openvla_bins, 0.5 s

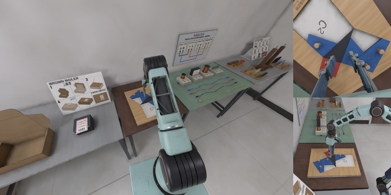R 11 -35 965, 1 69 72, -100 -5 6, 45. Base. Camera 752, 0 -69 -72

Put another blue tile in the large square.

106 123 147 128 99 98 83 128 128 128
